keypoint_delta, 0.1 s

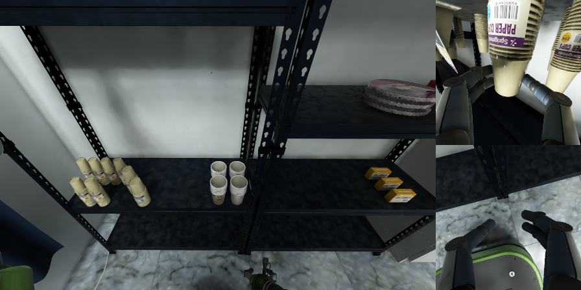R 173 844 214, 12 84 52, 98 -3 -18, 44, tips 0 -31 145, 12 30 146, -12 31 146. L -425 -168 491, 64 0 77, -77 0 64, 45, tips 0 31 145, 12 -32 147, -12 -30 146. Base. Head 0 38. Camera 1277, 0 62 79, 100 0 0

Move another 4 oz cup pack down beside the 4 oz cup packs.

R500500500496500501504500499t500500500i500499500m500500500 L500500500512500490488500510t500485496i500513497m500512497
